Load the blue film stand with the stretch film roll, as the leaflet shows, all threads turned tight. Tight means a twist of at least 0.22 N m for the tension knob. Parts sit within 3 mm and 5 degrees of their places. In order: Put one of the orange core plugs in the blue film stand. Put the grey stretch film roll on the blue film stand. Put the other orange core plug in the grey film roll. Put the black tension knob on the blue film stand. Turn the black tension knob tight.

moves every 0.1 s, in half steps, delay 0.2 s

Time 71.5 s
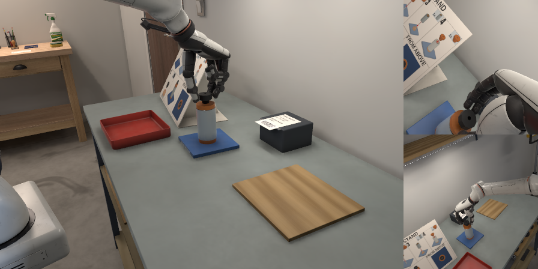C524 R498569482500600499564500577045t521533677i534600678m509600678r486557594l470555585e393484404

R500498498502444502500
R500500498502438502500
R500500498502432502500
R500500498502426502500
R502500498502420502500
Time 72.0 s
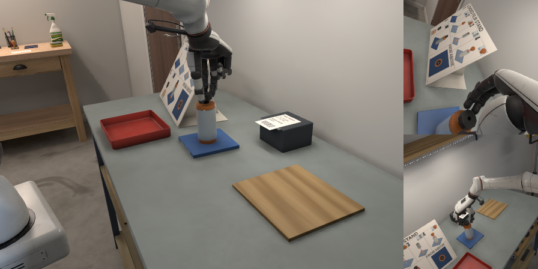C524 R498569482501600499519501598045t521533677i534600678m509600678r486557594l470555585e405487407

R500500500501418504500
R500500500499416504500
R500500500499418504500i500498500m500499500
R500500500499424504500t500505500i500493500m500495500
R500502500497430504500
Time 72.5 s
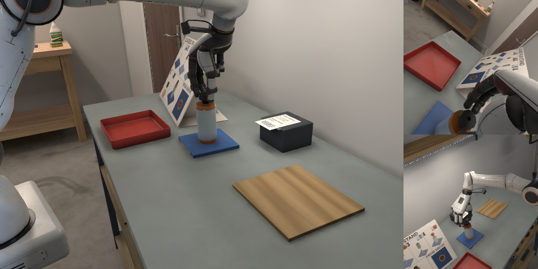C524 R499568482502600501445500584045t521533677i534599678m509600678r486557594l470555585e426500416

R498502502497446504500t500505500i500493500m500495500
R498502502497474504500t500504500i500498500m500495500
R498500498497498504500t500504500m500495500
R498500498498510502500t500502499i499495498m500498499
R498500498498524502500t501512497i498490497m500495497r500500497l501501498
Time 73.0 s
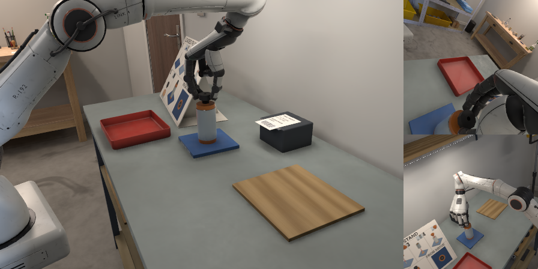C524 R499568483500600501419500558033t521539677i534594679m509592678r486557594l470555585e436511422

R499500496500548500500t502520494i498486496m499491496r500500496l501501496
R499498496500568500500t503521494r500500496
R497496495502578498500t504521494i498487497m499491497r500500496l501501496
R497496495502582498500r500500496l501501497
R497496495503584496500m500492497r500500496l501501497
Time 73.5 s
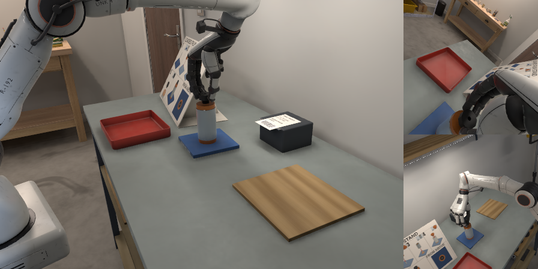C524 R499569483499600499454501589029t519541676i534591678m508591677r486557589l470556580e426500415

R497496495501582496500t505519495r500501496l500501497
R496496497501580496500t505518496i498488497m500493498r500501496l500500497
R496496497501576496500t505517496r499501496l500501497
R496496497501568496500t505516496i498489497m500494498r499501496l500501497
R494496497501562496500t505514496i498490497m500495498l500501497
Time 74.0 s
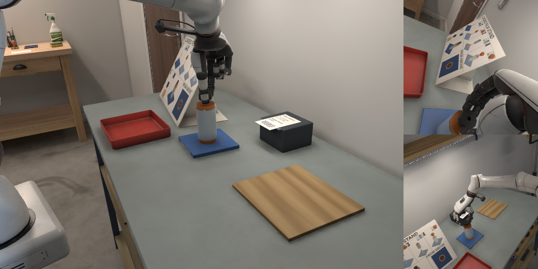C524 R499569482498600499526501596029t520541676i534592679m509591677r486558583l470558575e404487407

R494496497499556496500t504513497r500502498l500501498
R496496497499554496500t504512497i499491497m500496498
R496496499498550498500t503511497i499490497r500502499
R496496499498548498500t503512497
R496496499498548498500t503513496i498489497m500495498
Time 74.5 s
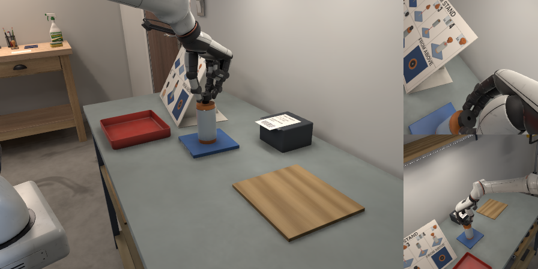C524 R498569482499600500571501570030t521541676i534592678m509591677r486560580l469559572e393484404

R494496499498548498500t504515496m500494498
R496496499498548500500i498488497
R496496501498552500500t504516496i498487497m500493498
R496496501498556500500t504517496
R496496501498562498500
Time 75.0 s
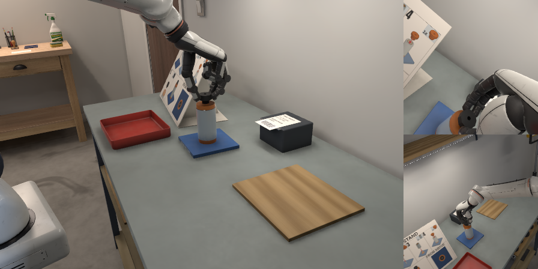C524 R498569482499600501595501530029t521541676i534592678m509591677r486561580l469559572e390484405

R496498501498570500500t504516496
R498498502496578499500t504515496i498488497m499494498
R498498502496582501500t504513497i498489497m499495498
R498498502498582502500t504512497i498490497m500496498
R500498502498584502500t504511497i498491497
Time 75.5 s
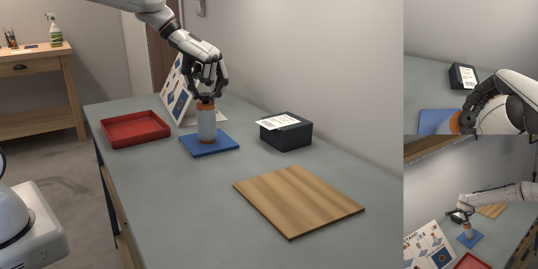C524 R498569482500600501591500458029t521541676i534592679m508591677r486561580l469559572e396487415

R500498502498584502500t503511497m500497499
R500500502498582502500
R500498502498580502500t502509498i499493498m500498499
R500498500497574504500t501502500i500498500m500499500
R500500500499566504500t500499500i500501500m501500500
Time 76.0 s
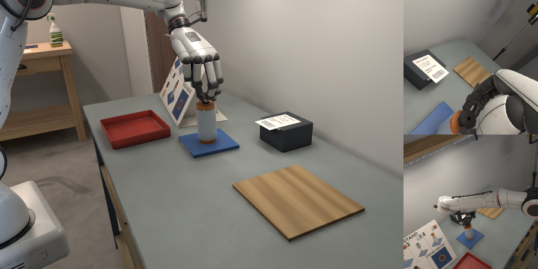C524 R498569483501600500542500409030t521540676i534592678m508591677r486561580l469559572e411499433

R500500500500542502500t501498500i500501500m500501500
R500500500500516502500t501498500i500502500m500502500
Rt501498500i500502500m500502499
R498500498t500494500i499507499m500506499r500499502l500499502
Rt500495500m500507500l501498505
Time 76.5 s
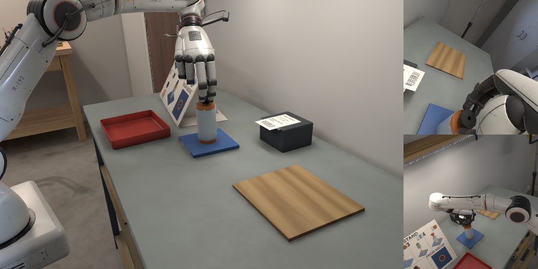C524 R499569483500600500511500401035t521538676i534595679m509594678r486561580l469559572e420508440

Ri500504500m500505501r500497509l501496506
R498498498500492500500r500498506l501498507
R498498498500466500500
R498496498502442500500r500500503l500501504
R496494497502430498500l500500502
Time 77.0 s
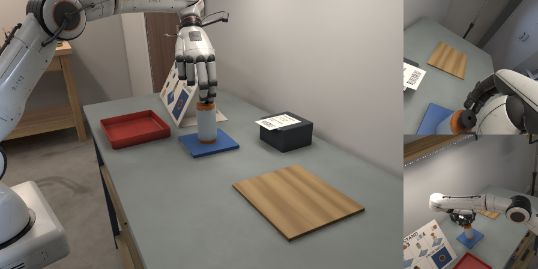C524 R499569483499600499522499403046t521533676i534600678m509600678r486558588l469556580e417505438

R499494496502422498500r500500503l500500502
R496496497502418498500r500500503l501500502
R496496497502418498500r500500503l501500502
R496496497503418496500r500500503l501499501
R499494496503416496500
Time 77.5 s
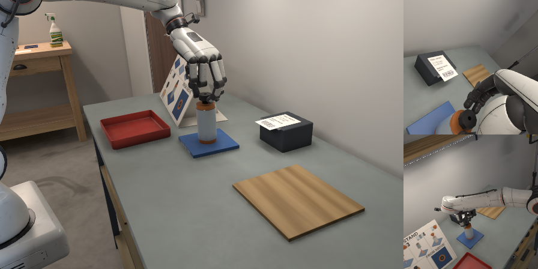C524 R498569483498600499581501441046t521533676i534600678m509600678r486558592l470556584e402490422

R499494496504416499500
R499494496504418499500
R499494494504426499500
R499496494504436499500
R501496496504444499500
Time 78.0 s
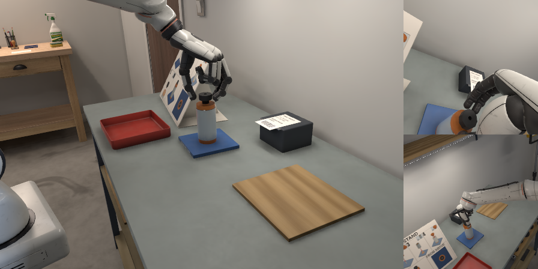C524 R498569483499600498599502514046t521533676i534600678m509600678r486558594l470555584e391484407

R501496496504450499500
R501496496504452499500
R501498496504452499500
R501498496502454500500
R501498496502452500500
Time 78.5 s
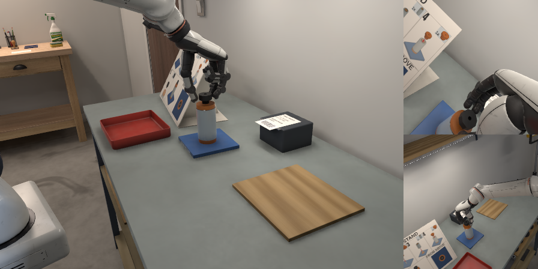C524 R498569482500600499580501559046t521533676i534600678m509600678r486558594l470555584e391484403

R500498498504450501500
R502496498504448501500
R503498496502444502500
R503498496502438502500
R500500498502432502500
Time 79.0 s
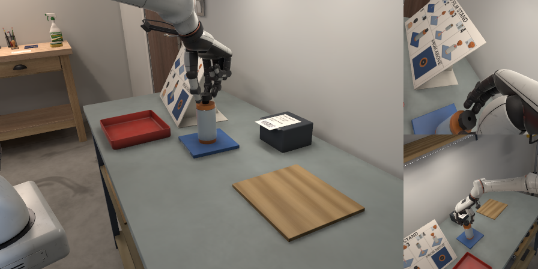C524 R498569482501600499544501590046t521533676i534600678m509600678r486558594l470555584e398485405

R500500498502426502500
R500500498502420502500
R500500498502416502500
R500500500499416504500
R500500500499416504500i499499500m500499500
